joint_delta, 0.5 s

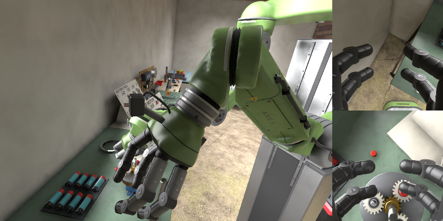R joints -14 8 36 56 103 123 -47, 572 -217 125, 12 -54 -83, -98 -22 0, 28, tips 18 -22 131, 18 22 131, -18 23 137, -18 -22 131. L joints 0 -13 83 58 142 115 -128, 622 199 346, 57 0 -82, 0 -100 0, 39, tips 19 28 146, 18 -28 147, -18 -28 147, -18 28 146. Torso joints 815. Base. Camera 652 404 564, -33 -87 -36, -94 32 8

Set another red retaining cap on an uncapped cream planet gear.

R568510450518653273412499t500500500i500499500m500499493r500500500 L500500499501500499501500t500500500i500500500m500500501r500500500 B500500500
